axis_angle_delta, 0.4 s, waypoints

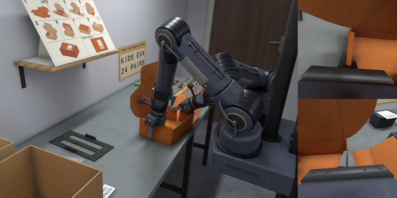R 454 -118 73, 87 -1 -49, -1 -100 -1, 2. L 450 114 27, 22 0 -98, -3 -100 -1, 9. Base. Camera -51 1020 613, 46 -81 -37, -86 -51 3

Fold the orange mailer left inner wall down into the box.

right position: 0.1 0.1 -0.4; rotation: -0.41 0.80 0.44 0.7; gripper: 0.0
left position: 0.3 0.0 -0.9; rotation: 0.04 -1.00 -0.03 1.7; gripper: 0.7
base: 0.0 0.0 0.0
